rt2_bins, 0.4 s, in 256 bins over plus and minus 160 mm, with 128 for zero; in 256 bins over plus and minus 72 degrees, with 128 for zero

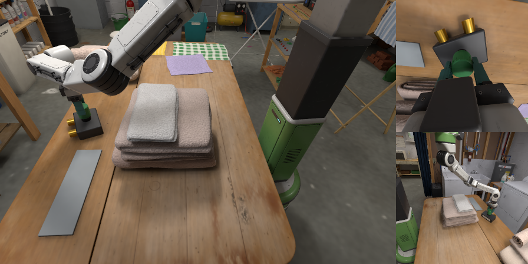R 811 -154 111, 0 0 -100, 20 -98 0, 49. Base. Camera 464 635 693, -15 -71 -69, -99 16 5

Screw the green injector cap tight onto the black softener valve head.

0 128 128 128 128 128 47 150 128 128 128
